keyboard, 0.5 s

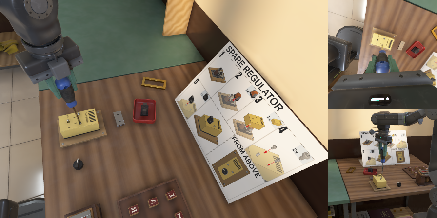R -201 394 322, 0 100 0, 73 0 69, 32. Camera 1363, 10 81 58, 99 -12 0

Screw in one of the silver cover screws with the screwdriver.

> d1 e55 x9
